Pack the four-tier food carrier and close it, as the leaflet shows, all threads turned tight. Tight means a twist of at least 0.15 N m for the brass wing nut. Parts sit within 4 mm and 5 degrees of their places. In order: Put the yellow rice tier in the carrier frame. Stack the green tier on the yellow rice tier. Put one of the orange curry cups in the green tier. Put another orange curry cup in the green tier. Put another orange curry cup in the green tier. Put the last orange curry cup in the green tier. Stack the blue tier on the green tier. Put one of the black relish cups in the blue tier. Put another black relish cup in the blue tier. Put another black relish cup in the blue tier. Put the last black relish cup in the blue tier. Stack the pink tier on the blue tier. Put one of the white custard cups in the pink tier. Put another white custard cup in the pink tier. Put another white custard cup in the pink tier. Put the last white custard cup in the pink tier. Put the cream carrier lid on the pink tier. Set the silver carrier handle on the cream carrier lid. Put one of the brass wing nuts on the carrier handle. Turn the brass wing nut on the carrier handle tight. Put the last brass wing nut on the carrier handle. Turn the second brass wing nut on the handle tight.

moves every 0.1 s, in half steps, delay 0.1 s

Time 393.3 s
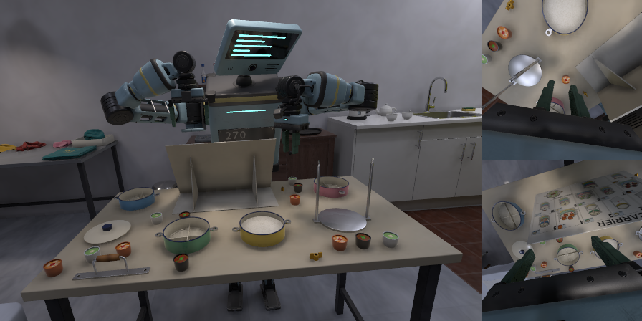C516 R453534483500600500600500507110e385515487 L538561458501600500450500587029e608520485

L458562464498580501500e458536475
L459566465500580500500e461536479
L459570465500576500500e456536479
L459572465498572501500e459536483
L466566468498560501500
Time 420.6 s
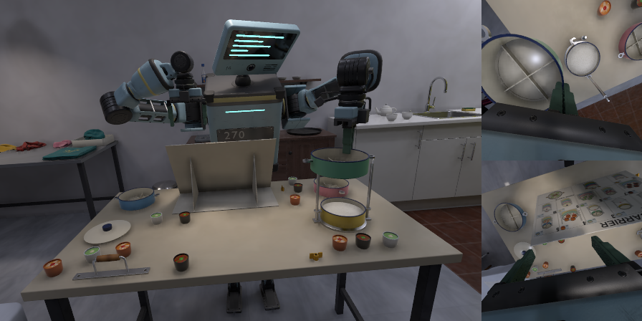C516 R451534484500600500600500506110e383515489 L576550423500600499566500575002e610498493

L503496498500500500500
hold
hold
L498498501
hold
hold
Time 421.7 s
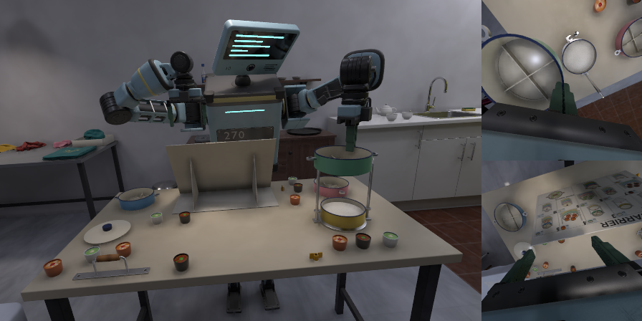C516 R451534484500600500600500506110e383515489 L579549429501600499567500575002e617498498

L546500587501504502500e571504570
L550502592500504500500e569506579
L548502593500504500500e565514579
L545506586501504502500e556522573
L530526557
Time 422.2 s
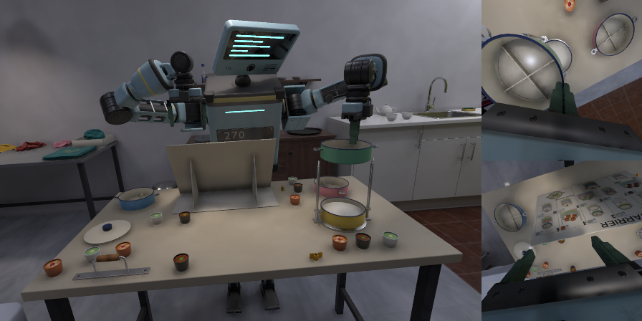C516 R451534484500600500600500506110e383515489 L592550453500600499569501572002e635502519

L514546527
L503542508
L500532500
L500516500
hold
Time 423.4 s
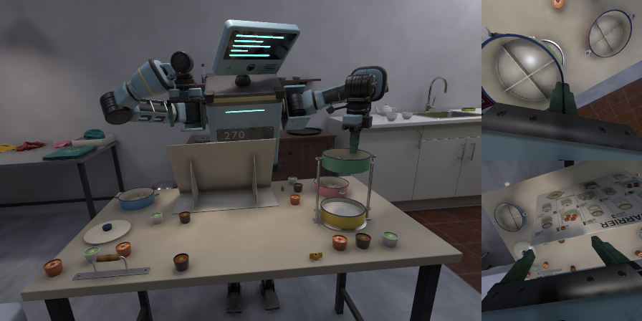C516 R451534484500600500600500506110e383515489 L594560456500600500570500572002e638507521

L498510501
L500510500
L500510500
L500510500
L500510500
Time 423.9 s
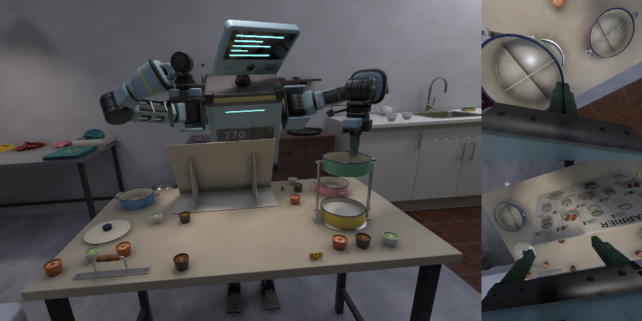C516 R451534484500600500600500506110e383515489 L594563456500600500570500572002e638508521

L500510500
L500510500
L500510500
L498510501
L498510501e497494499
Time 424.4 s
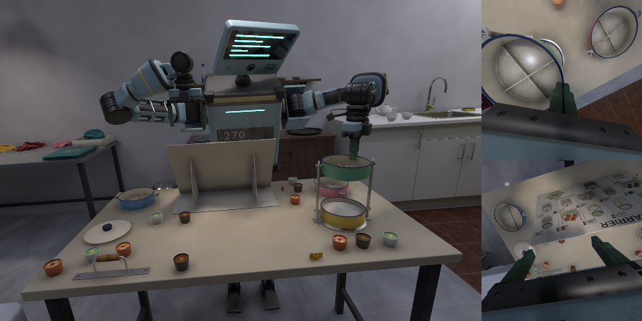C516 R451534484500600500600500506110e383515489 L594566456500600500570500572002e638509521

L500510500e497494499
L500508500e499500498
L500506500e499506496
hold
hold
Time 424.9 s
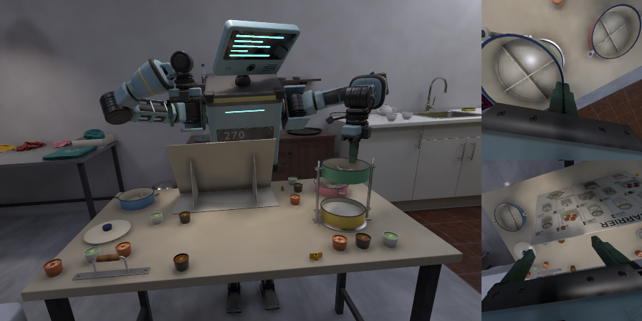C516 R451534484500600500600500506110e383515490 L594569456500600500570500572002e638509520

hold
hold
hold
L500512500
L500528500
L500552500
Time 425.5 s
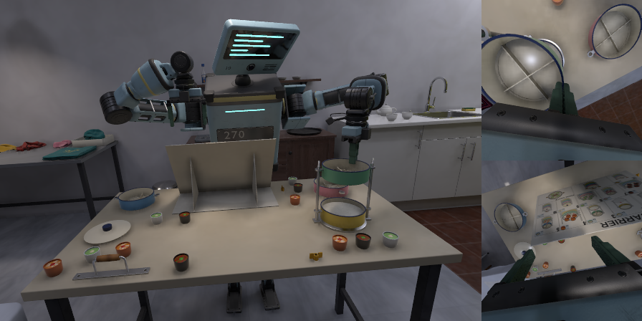C516 R451534484500600500600500506110e383515490 L594571456500600500570500572002e638510520

L498570501
L498578501e501522487
L500576500e496518488
L500560500
L500542500
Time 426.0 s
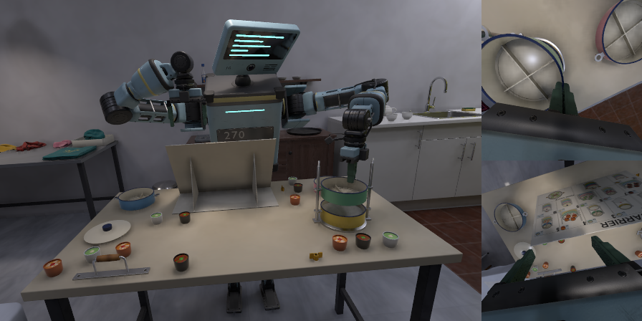C516 R451534484500600500600500506110e383515489 L594591456501600500570500572002e638516517

L500526500
L500516500
L500508500
hold
hold
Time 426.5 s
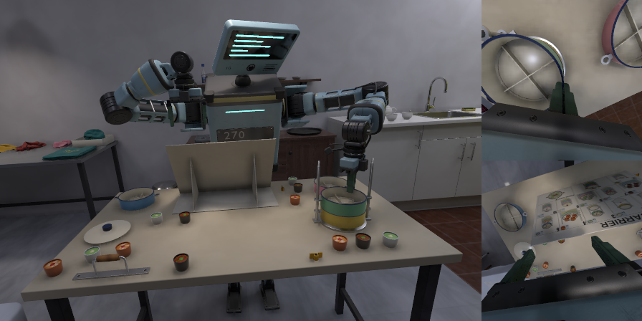C516 R451534484500600500600500506110e383515489 L595596456501600499570500572002e638518517

L498500501500500500528
hold
L500500500
hold
hold
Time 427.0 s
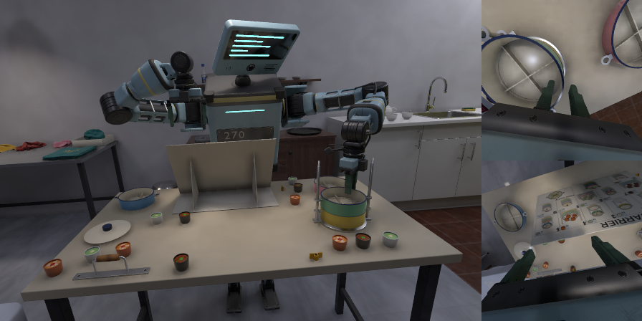C516 R451534484500600500600500506110e383515489 L594596456501600499570500572030e638518516

hold
L500486500
L500466500
L500442500
L498426501e501474509
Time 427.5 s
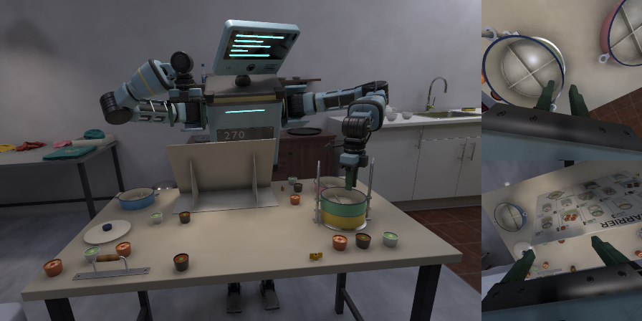C516 R451534484500600500600500506110e383515489 L594589456500600499570500572030e638516518

L495434503e497474507
L484456509503502501500e497482502
L457488522504506502500e494492492
L431512534505508504500e489496481
L412530544506510505500e479494466
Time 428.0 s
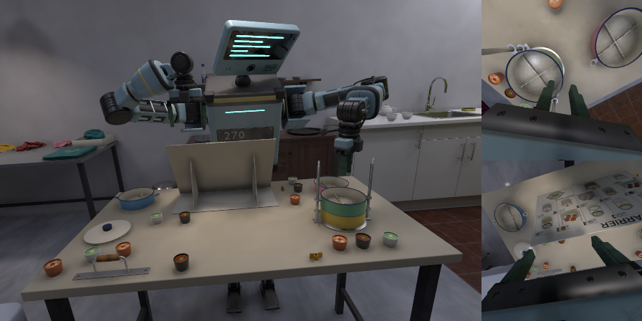C516 R451534484500600500600500506110e383515489 L585580461499600501572500569030e637511517

L403544553509514506500
L400544552507516507500
L402548551508516509500
L409546548509512506500e457512442
L422540542506510505500e453506447
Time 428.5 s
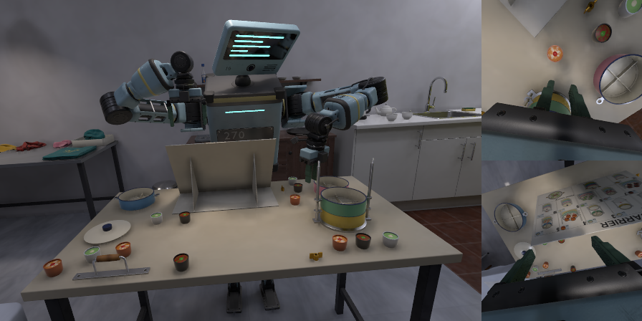C516 R451534484500600500600500506110e383515489 L558593475494599510581499559030e627513503

L443528530505508504500e467506462
L465516517
L484510509
hold
hold
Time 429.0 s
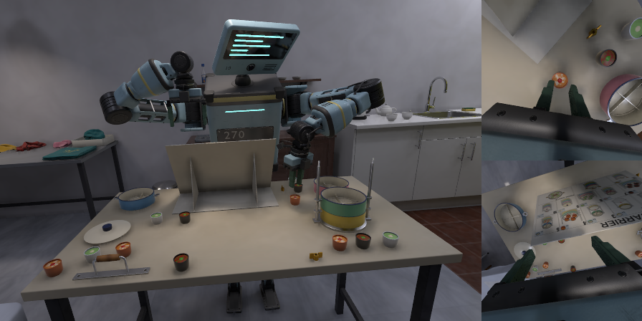C516 R451534484500600500600500506110e383515489 L549598479493599512583499556030e622515496

hold
hold
hold
hold
L500500500500500500532
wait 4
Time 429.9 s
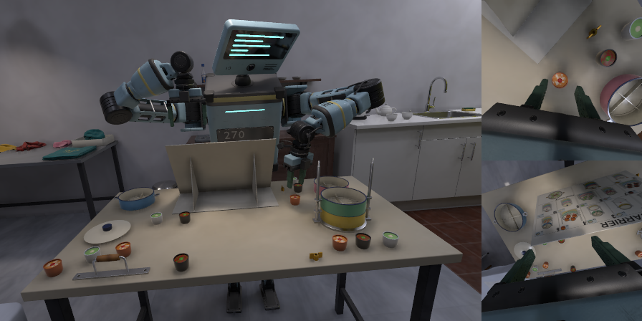C516 R451534484500600500600500506110e383515490 L549598479493599512583499556062e622515497

hold
L500506500
L499514498
L501528497
L499546496498500501500
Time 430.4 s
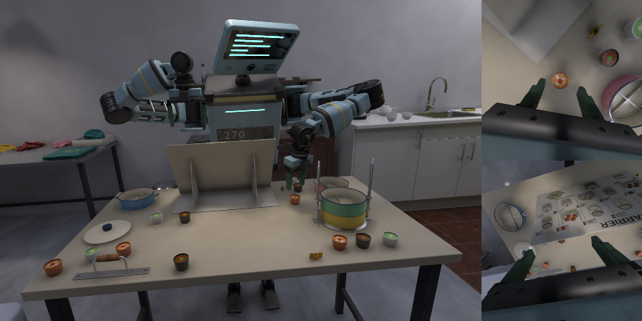C516 R451534484500600500600500506110e383515490 L549601479493599512583499556062e621517496

L498552497
L499546498
L500534500
L500524500
L500514500
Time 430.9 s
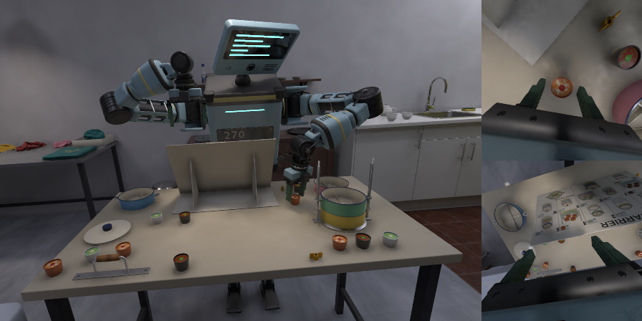C516 R451534484500600500600500506110e383515489 L549612479493599511583500556062e620523494

hold
hold
hold
L500500500500500500475
hold
hold
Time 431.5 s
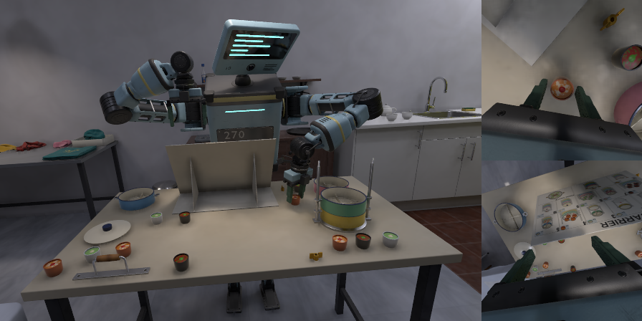C516 R451534484500600500600500506110e383515489 L549613479492599511583500556040e620524493

hold
hold
L500500500500500500496
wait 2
L500488500
L500472500e502478503
L502448496500498500500e510464510
L509426492500494500500e516458520
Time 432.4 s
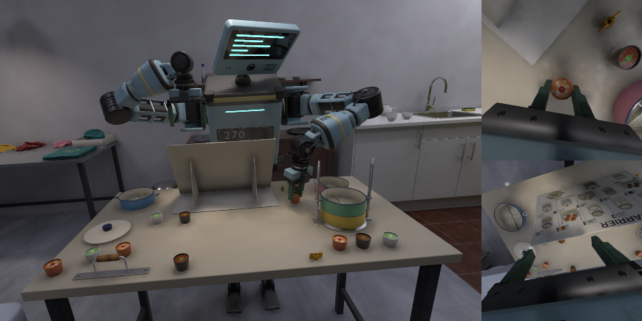C516 R451534484500600500600500506110e383515489 L549609478492599511583500556039e620519495

L520410479502490499500
L530406467502486499500
L540410455500482500500
L547418448500480500500e524472534
L557434438500480500500e515474529
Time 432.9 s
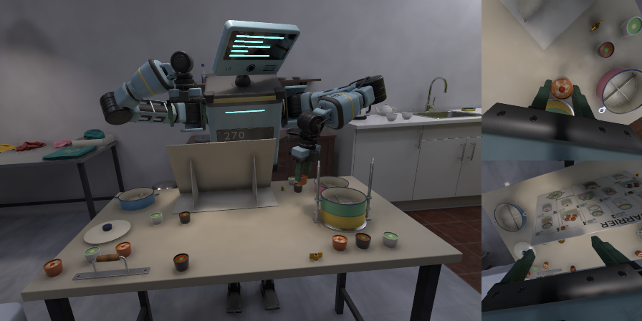C516 R451534484500600500600500506110e383515489 L557584470491599510575500566039e627510504

L563450429500482500500
L562480432502486499500
L555498440499488498500
L539512458499492498500
L523514477
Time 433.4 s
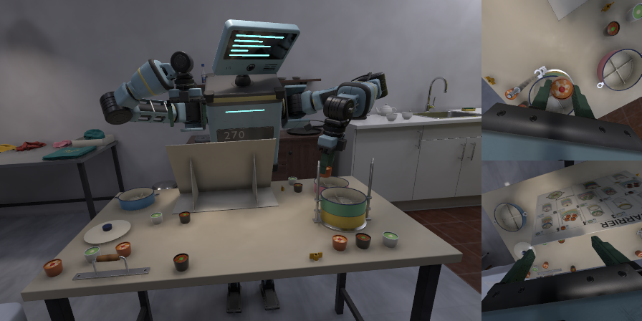C516 R451534484500600500600500506110e383515489 L573576453489599509564500577039e629510506

L509510489
hold
hold
hold
hold
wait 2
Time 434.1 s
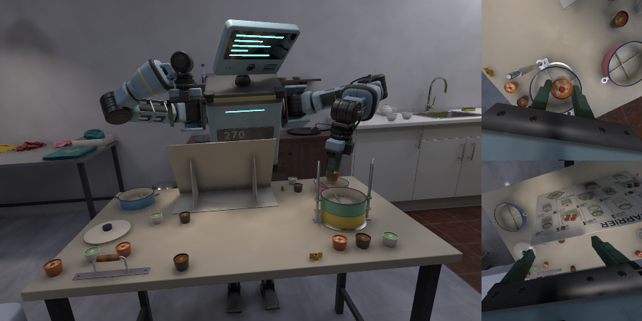C516 R451534484500600500600500506110e383515489 L575578451490599509564500577039e629510506

L500510500
L500522500
L499542498501498502500
L498558497e494516487
L499562498
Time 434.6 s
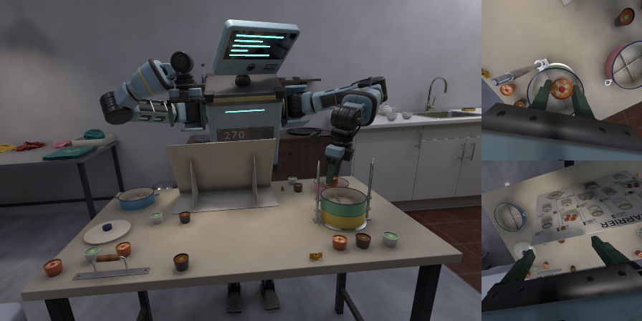C516 R451534484500600500600500506110e383515489 L575587451489599510563499577039e628513504

L500554500
L500544500
L500536500
L502524499
L500516500
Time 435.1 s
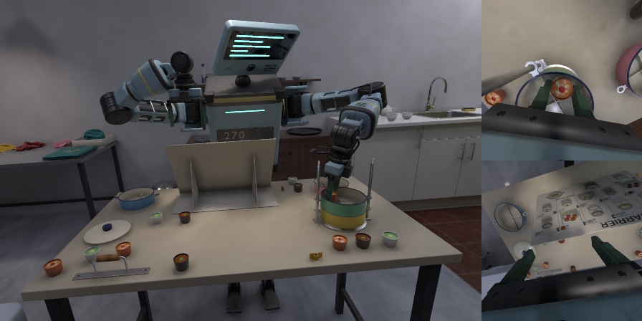C516 R451534484500600500600500506110e383515489 L575598450489599509564500577039e628518502

hold
hold
hold
L502500499500500500511
hold
hold
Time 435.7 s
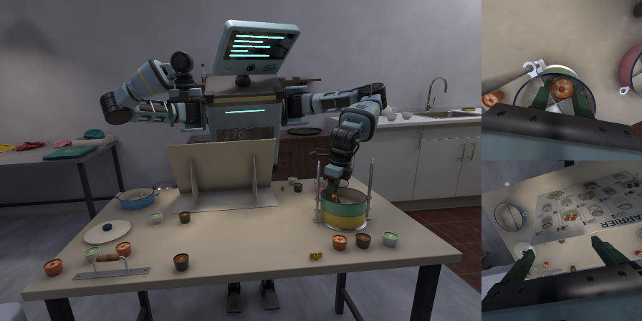C516 R451534484500600500600500506110e383515489 L575599450489599509564500577047e628519502

hold
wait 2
L500488500
L500470500
L500446500e504476509
L498426501e504466512
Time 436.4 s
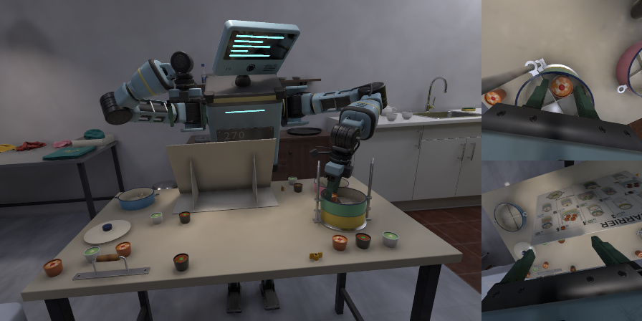C516 R451534484500600500600500506110e383515489 L575595451489599509563500577050e628516503

L500424500e504466512
L499434496
L496460481502494499500
L490476458500486500500
L486498431500474500500
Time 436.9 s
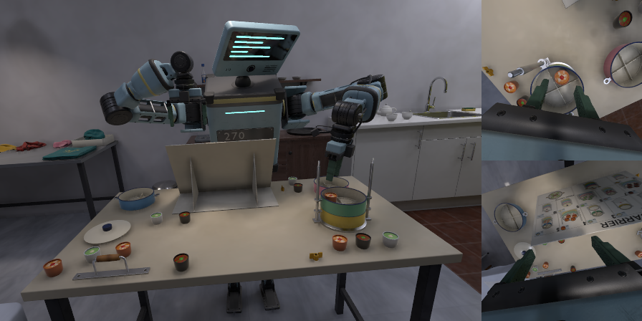C516 R451534484500600500600500506110e383516489 L574578448489599509561500579050e626510502

L483512409500464500500e444500444
L480524397500454500500
L478530391499448498500
L480544394499446498500
L482548400499448498500
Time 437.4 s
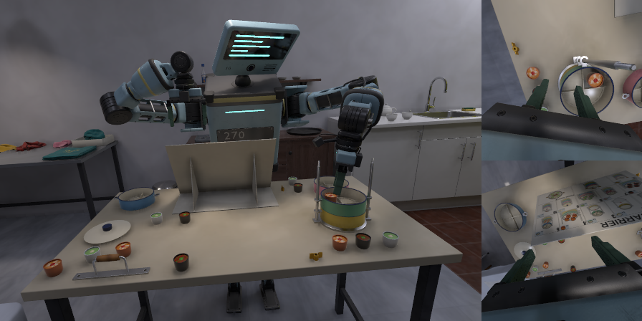C516 R451534484500600500600500506110e383515489 L569583422486599504525499597050e608515486

L486554420499458498500e425542455
L489556442499468498500e437538469
L494546467496480498500
L498534487497490499500
L502516496500494500500
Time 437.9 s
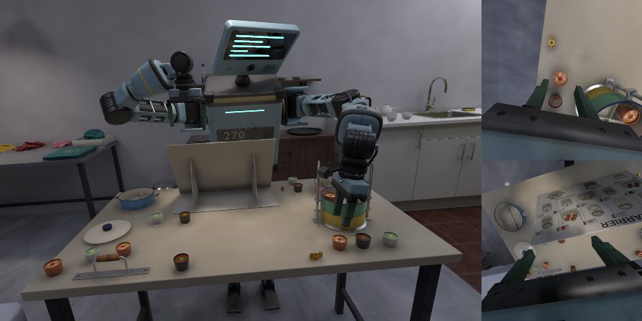C516 R451534484500600500600500506110e383515489 L566596406487599500495500600050e595525478

L502506499500498500500
hold
hold
hold
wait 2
L498510501500500500512
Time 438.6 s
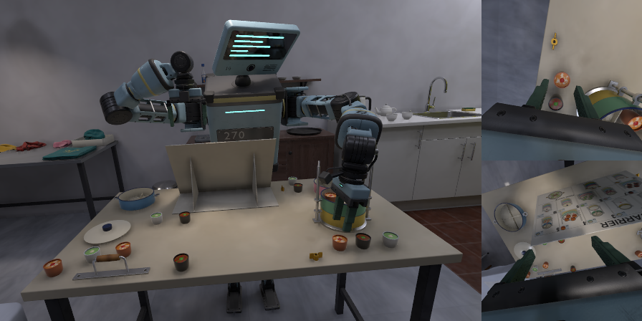C516 R451534484500600500600500506110e383515489 L566598406487599499493500600050e594525478

L499522503
L499540503
L499550503499500498500
L499550503
L500540500
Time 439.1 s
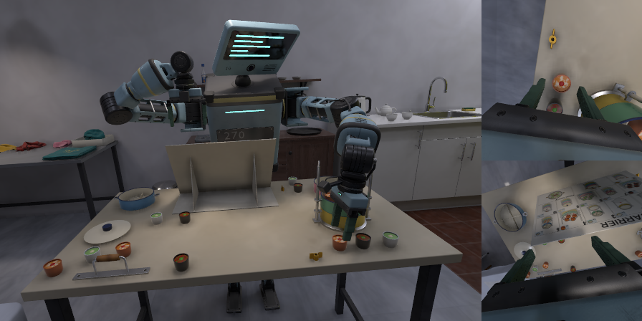C516 R451534484500600500600500506110e383515489 L566607406487599499493500600062e594531478

L500530500
L500520500
hold
L500502500
hold
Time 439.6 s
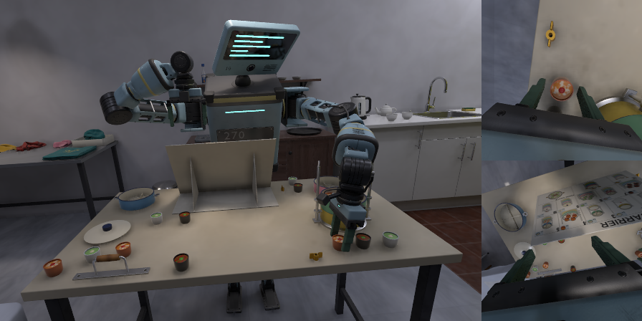C516 R451534484500600500600500506110e383515489 L566613406487599499493500600062e593534478

hold
L500500500500500500475
hold
hold
hold
L500500500500500500496
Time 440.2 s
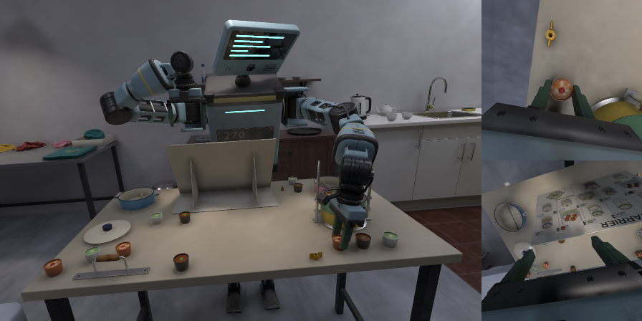C516 R451534484500600500600500506110e383515489 L566613406487599499493500600039e593534478

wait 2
L500484500
L501466502e508472502
L503444508500492500500e522454507
L505428518500482500500e539446514
L511412536501468502500e559428529
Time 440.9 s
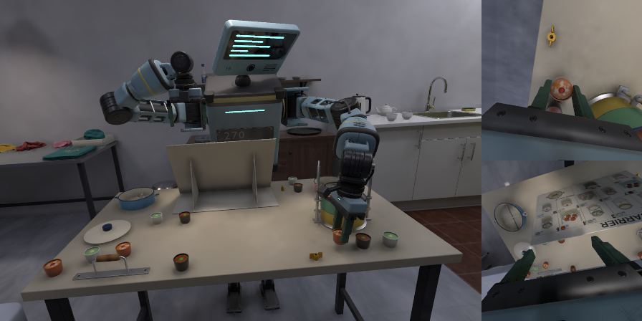C516 R451534484500600500600500506110e383515489 L566604407488599498489501599039e598525480

L515402553501456502500e569416542
L521402568501448502500e573416556
L523412579503446501500e572426565
L523440586503454501500e563446566
L523468582503464501500e563476563
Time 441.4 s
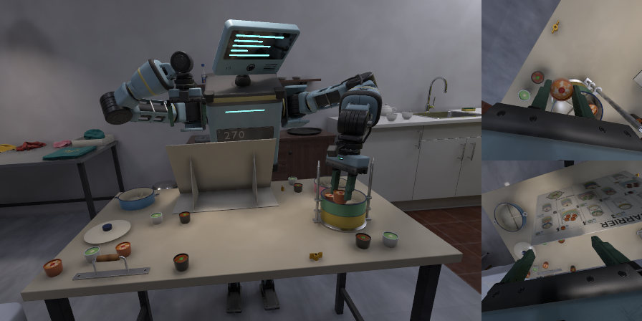C516 R451534484500600500600500506110e383515489 L571579424489599492448501585039e617505495

L518492561500478500500e549500546
L511506536500488500500e529512524
L504506517e512506511
hold
hold
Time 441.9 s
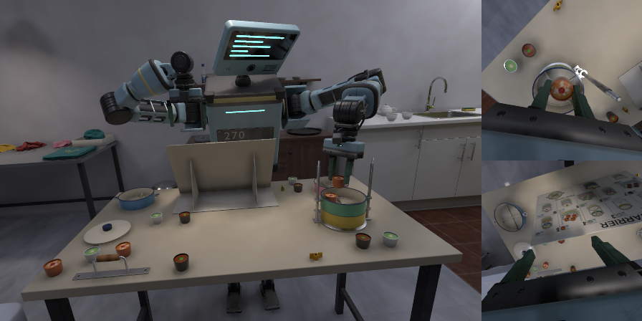C516 R451534484500600500600500506110e383515489 L575578436490599491435500576039e625505502

hold
hold
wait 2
L500510500
L500524500
L502544499
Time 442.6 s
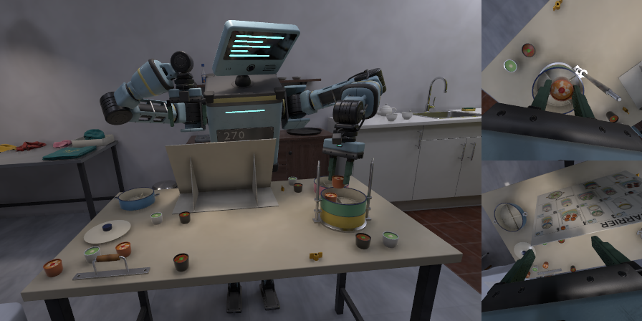C516 R451534484500600500600500506110e383515489 L575579436490599491435500576039e625507502

L502560499
L503562501
L501556502e495518489
L500546500e492512489
L500534500e501524494
